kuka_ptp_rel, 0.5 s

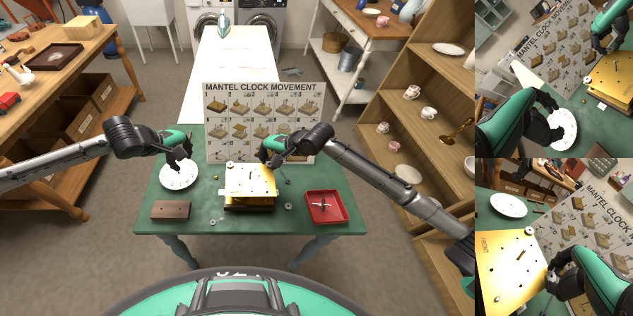R joints 28 41 -47 105 41 -57 11, 465 -105 971, 0 1 -100, 81 59 1, 17, tips 15 30 124, 24 63 125, 6 62 125, -10 43 56, -22 42 51. L joints 42 62 -62 123 39 -59 44, 428 163 1031, 1 0 -100, -94 33 -1, 34, tips 15 -22 125, 23 -71 126, 6 -71 125, -10 -40 66, -22 -39 59. Torso joints 436. Base. Head 0 52. Camera 77 0 1489, 62 0 -78, 0 -100 0

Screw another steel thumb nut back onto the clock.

R: PTP_REL {A1 -5.29, A2 -19.22, A3 2.85, A4 -1.80, A5 -40.22, A6 -32.12, A7 50.39}
R: GRIP(2.3)
L: PTP_REL {A1 0.05, A2 -0.13, A3 -0.01, A4 -0.14, A5 0.04, A6 -0.04, A7 -0.07}
L: GRIP(34.1)
